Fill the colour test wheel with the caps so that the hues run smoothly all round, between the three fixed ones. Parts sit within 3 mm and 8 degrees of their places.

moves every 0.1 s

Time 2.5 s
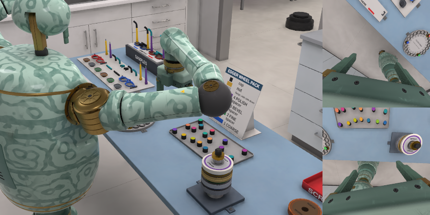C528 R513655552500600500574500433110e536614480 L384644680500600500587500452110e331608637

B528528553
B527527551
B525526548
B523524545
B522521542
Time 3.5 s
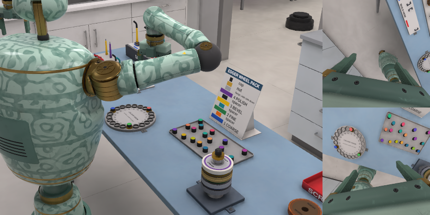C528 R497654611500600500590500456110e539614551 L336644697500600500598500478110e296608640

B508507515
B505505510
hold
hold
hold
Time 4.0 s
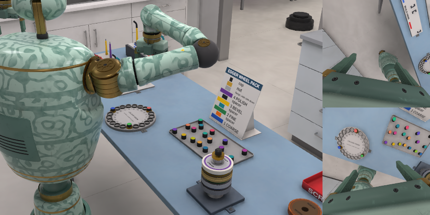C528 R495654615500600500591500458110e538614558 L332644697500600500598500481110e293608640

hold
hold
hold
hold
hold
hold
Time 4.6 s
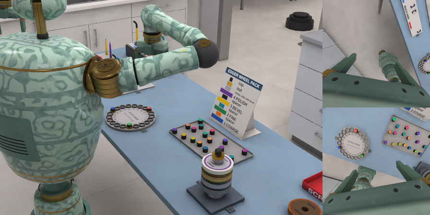C528 R495655615500600500591500458110e538614558 L332644697500600500598500481110e293608640

R501501501
R503505504500498501500
R508511509500495503500e501508501
R515520515501492504500e502511499
R523528519501490504500e502514498
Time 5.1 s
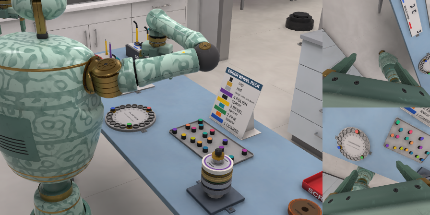C528 R499661620496600501594504466110e538617558 L332644697500600500598500481110e293608640

R530536520502488503500e503518496
R535543518502486502500e503520495
R540548514502485500500e502521496
R543550508502484498500e502521494
R542549502501485496500e502520492
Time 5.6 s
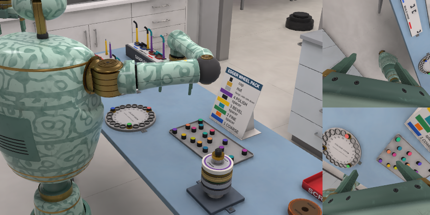C528 R519684627494600501599506492110e540627557 L332644697500600500598500481110e293608640

R538544498500486495500e501517494
R532535496500488496500e500513496
R522524495500492497500e500509496
R512513496500496498500e500505498
Re500501500
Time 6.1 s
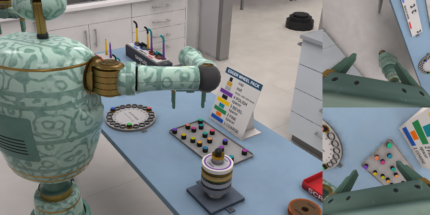C528 R531698626499600499600501507110e540633555 L332644697500600500598500481110e293608640

hold
hold
hold
hold
R501507500501498500460
R501514500501496500460
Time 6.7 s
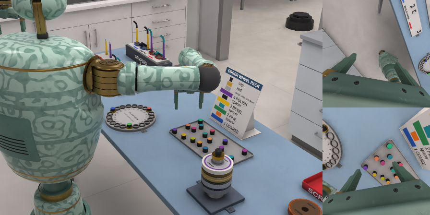C528 R531700626500600500600500509075e540633554 L332644697500600500598500481110e293608640

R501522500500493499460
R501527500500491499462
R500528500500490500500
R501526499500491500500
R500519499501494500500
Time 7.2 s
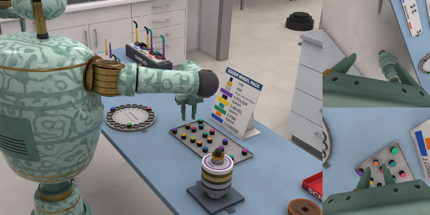C528 R532713626500600500597500524032e539639556 L332644697500600500598500481110e293608640

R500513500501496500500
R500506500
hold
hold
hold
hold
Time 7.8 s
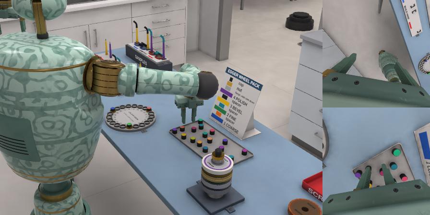C528 R532716626500600501597500526032e539640556 L332644697500600500598500481110e293608640

hold
hold
R500499499
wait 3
R499497500500503500500
R498495499500507500500
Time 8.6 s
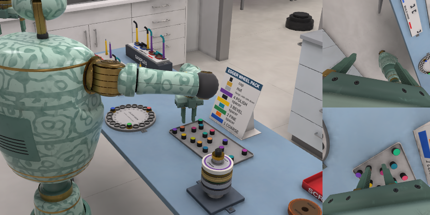C528 R532715626500600501597500523032e539640556 L332644697500600500598500481110e293608640

R496495498500512500500
R495495496500515500500
R493496495500517500500
R492498494499517500500
R491501493499517500500
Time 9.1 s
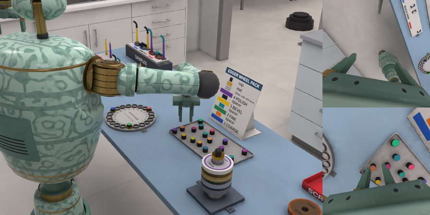C528 R528713624500600500600500495032e539639555 L332644697500600500598500481110e293608640

R492502494500517500500
R493504495500516500500
R494505496500515500500
R496504497500511500500
R498502498500507500500
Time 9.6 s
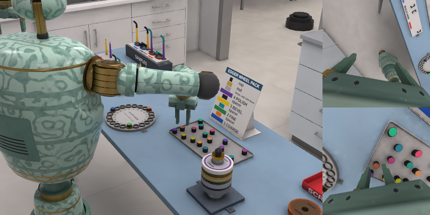C528 R525715622501600500596499471032e539639554 L332644697500600500598500481110e293608640

R499501499
R500500500500501500500
R500500500
hold
hold
R500506500
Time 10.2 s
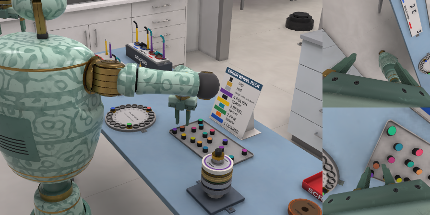C528 R525716622501600500595500469032e539639554 L332644697500600500598500481110e293608640

R500512500
R500513500
R500510499
R500506499
hold
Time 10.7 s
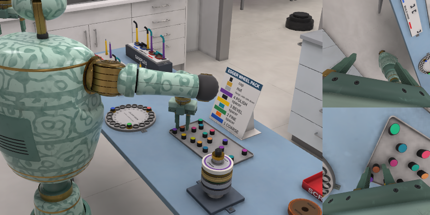C528 R525721621501600500595499469032e539642555 L332644697500600500598500481110e293608640

hold
hold
R500500500500500500468
hold
hold
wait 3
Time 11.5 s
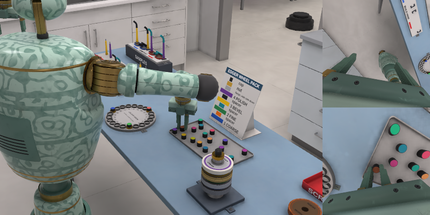C528 R525721622501600500595499469019e539642555 L332644697500600500598500481110e293608640

R499490500
R498480501
R494472506500496500500e502486503
R486471512500490501500
R476475523500485501500
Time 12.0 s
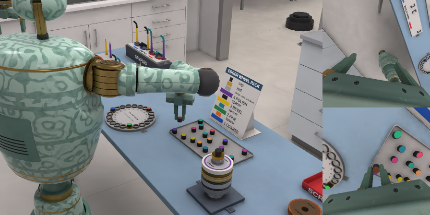C528 R521710625500600500597500478019e539637556 L332644697500600500598500481110e293608640

R469482530500482500500
R465489534500481500500
R463494535500481500500
R462500536500481500500
R463505535501481500500
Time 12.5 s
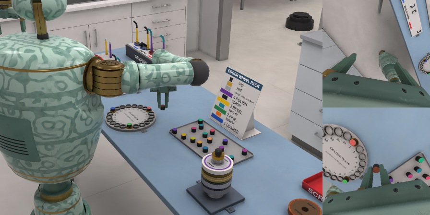C528 R503707643500600499599500512019e533638576 L332644697500600500598500481110e293608640

R468508530501482500500
R474510524501483500500
R482509517501487501500
R488507511501492501500
R494504505500496500500
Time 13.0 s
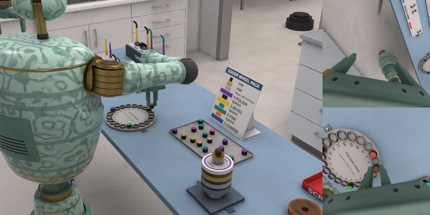C528 R492711653499600500594501534019e525642589 L332644697500600500598500481110e293608640

hold
hold
hold
hold
R500506500
R500512500
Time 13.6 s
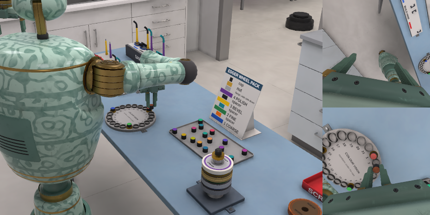C528 R492713654500600500594500535019e524643590 L332644697500600500598500481110e293608640

R500514500
R500513500
R500512500
R500511499
R500506499
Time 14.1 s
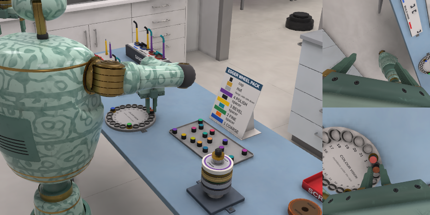C528 R492719654500600500594500535019e523647590 L332644697500600500598500481110e293608640

hold
hold
R500500499500500500513
hold
hold
R500500500
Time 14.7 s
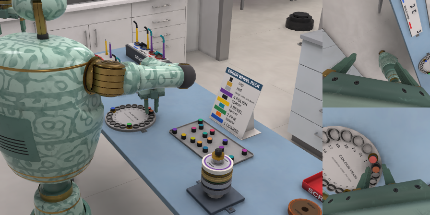C528 R492720654500600500594500535032e523647590 L332644697500600500598500481110e293608640

hold
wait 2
R500489500
R501478498
R509473492500501500500
R518475483500502500500
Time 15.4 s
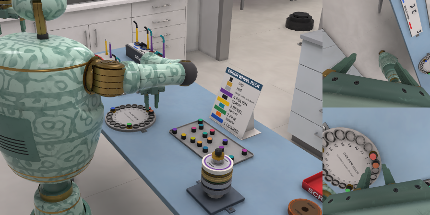C528 R493713653500600500594500534032e525643589 L332644697500600500598500481110e293608640

R528480474500504500500
R535486467500504500500
R539492464499504500500
R539496464499505500500
R539498464500505500500
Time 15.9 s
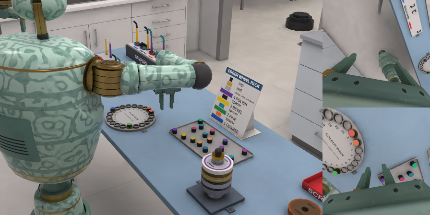C528 R511706637500600500596500527032e536638569 L332644697500600500598500481110e293608640

R540500463500504500500
R540500463499504500500
R540500463499505500500
R539501464500505500500
R539504464500505500500
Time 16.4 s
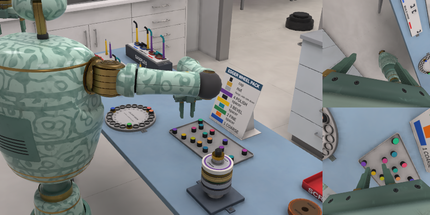C528 R532706618499600501598501519032e540636547 L332644697500600500598500481110e293608640

R538509464500505499500
R537513466499504499500
R532516470499504500500
R526516476500504500500
R518513484
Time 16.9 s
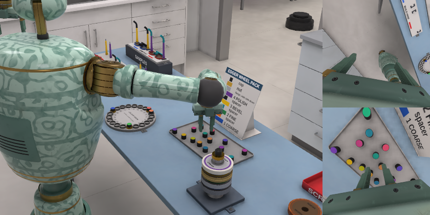C528 R549713601499600500599501512032e540636533 L332644697500600500598500481110e293608640

R510510490500502499500
R504506495
hold
hold
hold
R500505501
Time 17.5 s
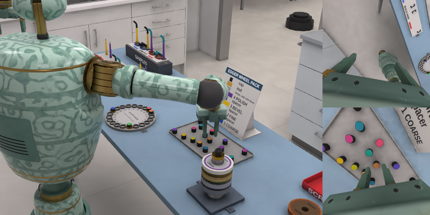C528 R552716598500600500600500510032e539636531 L332644697500600500598500481110e293608640

R501511501
R501514500
R500511500
R499506500
hold
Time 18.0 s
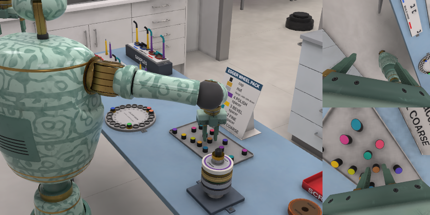C528 R552721599500600500600500510032e540638533 L332644697500600500598500481110e293608640

hold
hold
R500500499500500500468
hold
hold
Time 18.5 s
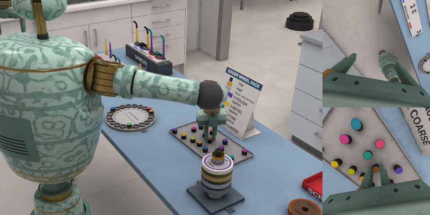C528 R552721599500600500600500510019e540638533 L332644697500600500598500481110e293608640

hold
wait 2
R500489500
R499478502
R491471508500498500500
R480471515500496501500e502491507
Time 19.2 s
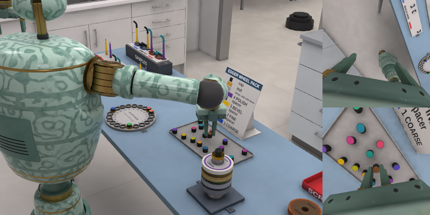C528 R551714600500600500599500511019e540636532 L332644697500600500598500481110e293608640

R469476525500495501500e503493517
R461482531500494500500e502500526
R456490534499493500500e501505534
R455496535500492500500e500505538
R455499536500492500500
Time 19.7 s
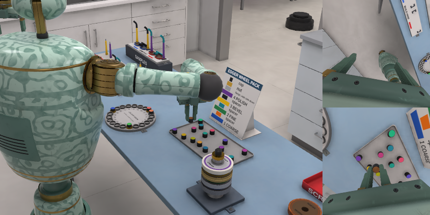C528 R531706616500600500598500522019e540636546 L332644697500600500598500481110e293608640

R455499536501492500500
R454500536501493501500
R454501535500493501500
R455505535500493500500
R457508535501492500500
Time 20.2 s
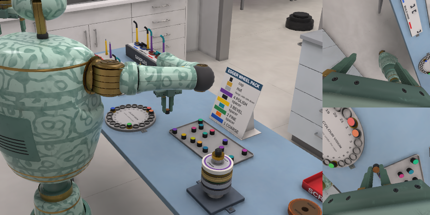C528 R507707635500600499594500535019e536639569 L332644697500600500598500481110e293608640

R462511530501493500500
R469512524501494500500
R479512516500495500500
R487509510500497501500
R494505505
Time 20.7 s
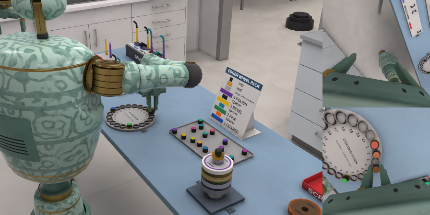C528 R493713646500600499590500544019e528644584 L332644697500600500598500481110e293608640

R498501501501499500500
hold
hold
R500504500
R500509500
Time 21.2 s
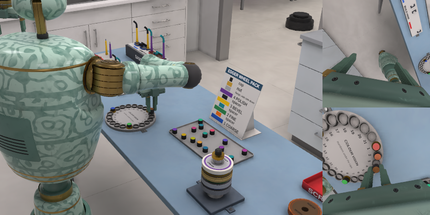C528 R492714647500600500589500545019e527644585 L332644697500600500598500481110e293608640

R500511500
R500510499
R500509499
R500508499
R500505500
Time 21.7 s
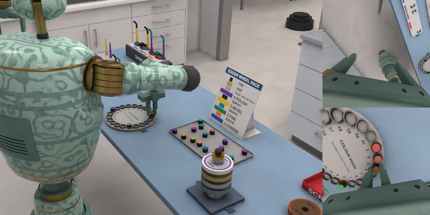C528 R492719647500600500589500545019e526647585 L332644697500600500598500481110e293608640

hold
hold
R500501499500500500513
hold
hold
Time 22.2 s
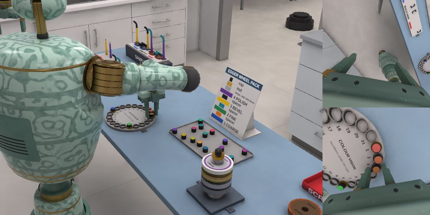C528 R492720647500600500589500545032e526648585 L332644697500600500598500481110e293608640

R501499500
hold
R500499500
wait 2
R500489500
R501479498
R509473490500502500500
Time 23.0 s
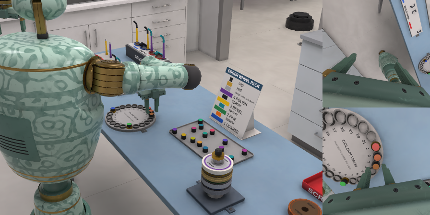C528 R493714646500600500589500545032e527645584 L332644697500600500598500481110e293608640

R517474480500503500500
R527479470500504500500
R533486463499505500500
R536493459499506500500
R537496458500506500500
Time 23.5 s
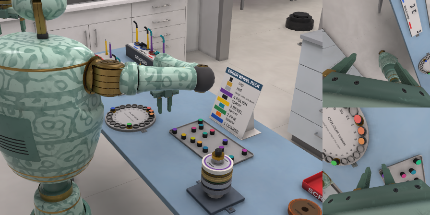C528 R508706629500600501593500537032e537639566 L332644697500600500598500481110e293608640

R537499458500506500500
R537500458499505500500
R537502458499505500500
R537503459499506500500
R536508459500506500500
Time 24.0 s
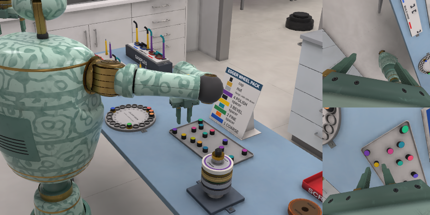C528 R528707607500600500596500527032e540636540 L332644697500600500598500481110e293608640

R535512461500506500500
R531516466500505500500
R524516473499505500500
R516514481
R510511489500502500500
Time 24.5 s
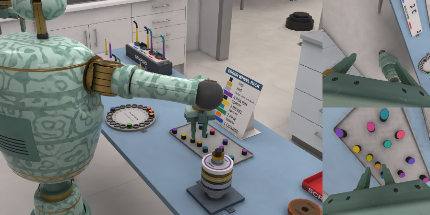C528 R541715593499600500598501520032e538634525 L332644697500600500598500481110e293608640

R505506495
hold
hold
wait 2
R500506500
R500512499
